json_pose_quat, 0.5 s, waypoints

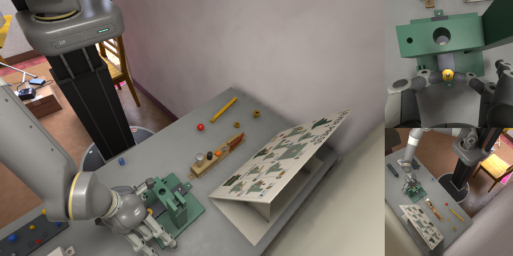R 628 -67 37, 7 36 -93, 99 -13 2, 21, tips 0 -25 158, 30 109 168, 0 19 160, -30 110 168. Camera 860 -82 667, -51 39 -76, 61 79 0
{"arm": {"position": [0.628, -0.067, 0.037], "rotation": [0.113, -0.737, -0.650, -0.147], "gripper": 0.021, "thumb": [0.000, -0.025, 0.158], "index": [0.030, 0.109, 0.168], "middle": [0.000, 0.019, 0.160], "ring": [-0.030, 0.110, 0.168]}}

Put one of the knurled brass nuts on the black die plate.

{"arm": {"position": [0.628, -0.067, 0.036], "gripper": 0.035, "thumb": [0.000, -0.031, 0.158], "index": [0.030, 0.116, 0.163], "middle": [0.000, 0.027, 0.160], "ring": [-0.030, 0.116, 0.163]}}
